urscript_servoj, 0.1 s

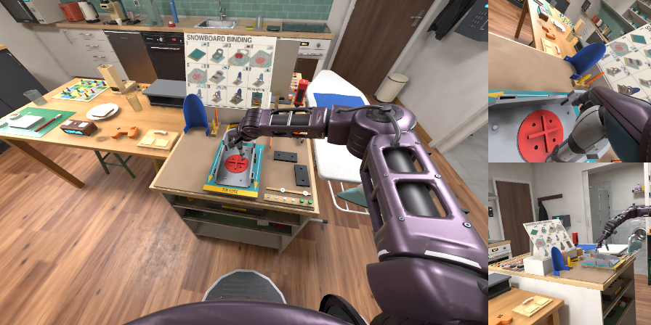R joints 93 19 -108 88 67 -45 46, 562 45 122, -1 -2 -100, 81 59 -2, 59, tips 12 -10 103, 12 87 104, 6 36 62, -8 34 55, -18 32 50. Torso joints 717. Base. Head 2 51. Camera 128 1 573, 63 2 -77, 3 -100 0
servoj([1.6225, 0.3378, -1.8779, 1.5391, 1.1683, -0.7939, 0.7986])
rq_move(68)
set_thumb([0.012, -0.010, 0.103])
set_index([0.012, 0.087, 0.104])
set_middle([0.006, 0.036, 0.062])
set_ring([-0.008, 0.034, 0.055])
set_little([-0.018, 0.032, 0.050])
set_torso([0.717])
set_base([0.000, 0.000, 0.0000])
set_head([0.0307, 0.8819])

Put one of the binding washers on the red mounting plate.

servoj([1.6229, 0.3545, -1.8762, 1.5475, 1.1860, -0.7885, 0.7794])
rq_move(71)
set_thumb([0.012, -0.008, 0.104])
set_index([0.012, 0.086, 0.105])
set_little([-0.018, 0.032, 0.049])
set_base([0.000, 0.000, -0.0005])
set_head([0.0286, 0.8821])
